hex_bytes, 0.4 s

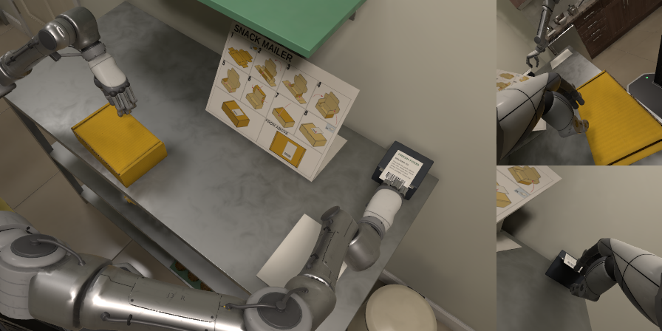R 351 941 486, 37 79 49, 48 -62 63, 26, tips 15 29 134, 25 72 135, 6 72 135, -11 72 131. L -373 877 742, -4 100 -4, -72 0 69, 32, tips 15 -26 134, 25 -75 135, 7 -75 135, -11 -75 132. Base. Camera 1872, 0 85 53, 100 0 0

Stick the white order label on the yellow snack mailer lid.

7FF8868573DE7F97FBBF58008008008008008008008008008008008008057F8804800800800AFD800800800800800800800800800800800800800800800
